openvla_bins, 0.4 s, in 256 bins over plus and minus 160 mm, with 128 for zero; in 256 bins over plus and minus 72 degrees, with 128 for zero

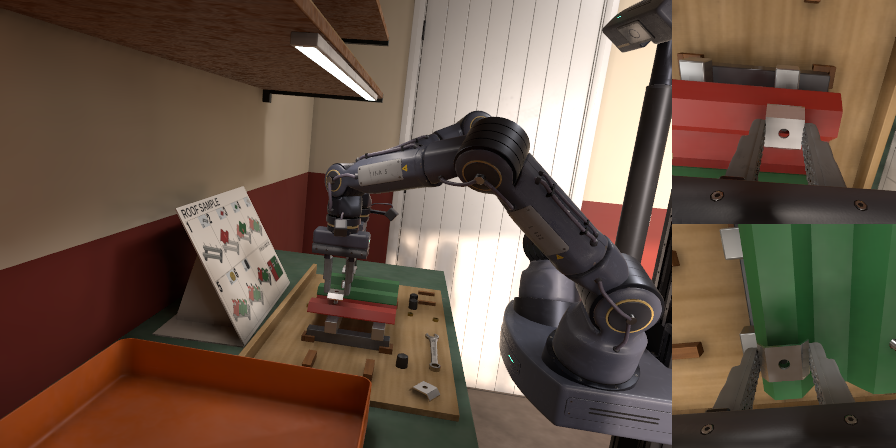R 37 106 1203, -9 98 18, -16 17 -97, 41. L 3 132 1008, -9 98 19, -98 -12 15, 31. Base. Camera 439, 9 -98 -19

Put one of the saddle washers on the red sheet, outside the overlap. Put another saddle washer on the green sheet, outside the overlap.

127 134 129 129 128 128 73 128 132 129 128 128 128 0 128 128 128
